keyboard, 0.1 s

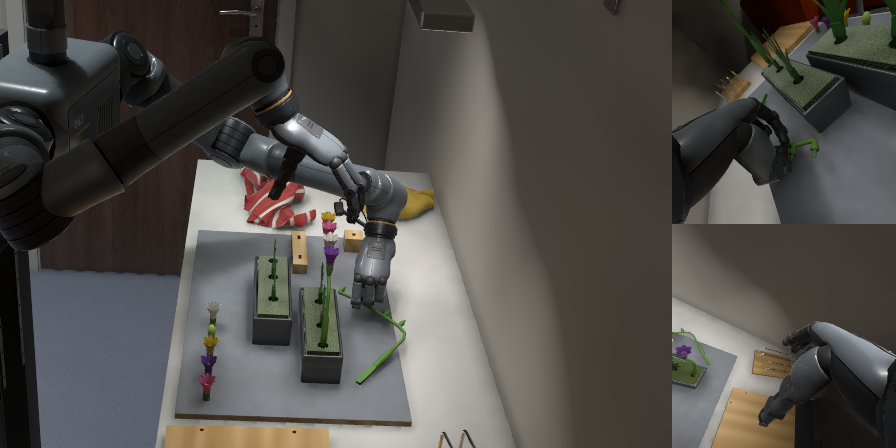R 32 652 1259, 0 100 0, 98 0 -18, 96, tips 17 -13 122, 29 106 123, 6 107 125, -18 107 121. L 150 1051 1596, -1 100 -3, 11 3 99, 0, tips 16 -37 107, 24 -51 109, 6 -45 64, -14 -43 57. Base. Camera 1092, 5 48 88, 100 -9 0

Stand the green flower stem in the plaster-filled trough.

L> r2 thumb 1 -1 -1 index 0 1 -1
